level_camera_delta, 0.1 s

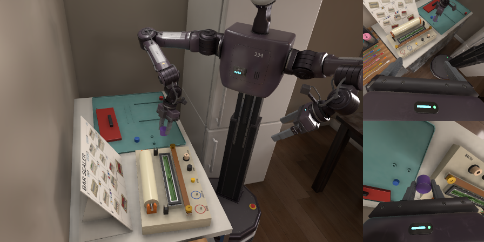R -33 824 1106, -16 98 -14, 68 0 -73, 39. L 368 542 767, -59 74 33, 49 0 87, 110. Base. Camera 1830, 4 57 82, 100 -6 0

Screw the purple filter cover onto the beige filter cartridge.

R543496452499477500494 L501500500500500500500 B500500500
